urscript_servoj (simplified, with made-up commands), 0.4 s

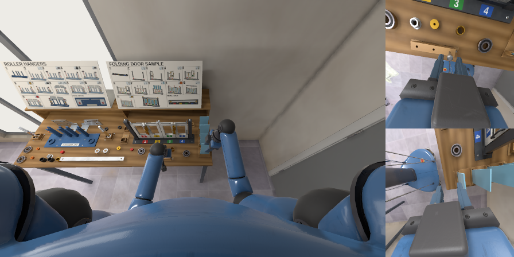R joints -10 2 109 19 -108 -74, 434 -84 217, 0 31 -95, 100 1 0, 36. L joints -9 -10 103 -2 -79 10, 425 170 110, 25 0 -97, 1 -100 0, 30. Torso joints 845. Base. Head 0 58. Camera 99 0 956, 53 0 -85, 0 -100 0
right: servoj([-0.1741, 0.0404, 1.9044, 0.3245, -1.8775, -1.2960])
right: rq_move(158)
left: servoj([-0.1577, -0.1762, 1.8034, -0.0422, -1.3740, 0.1698])
left: rq_move(173)
set_torso([0.845])
set_base([0.000, 0.000, 0.0000])
set_head([-0.0006, 1.0119])

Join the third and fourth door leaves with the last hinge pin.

left: servoj([-0.1574, -0.1750, 1.8012, -0.0420, -1.3734, 0.1695])
left: rq_move(254)
set_base([0.000, 0.000, -0.0001])
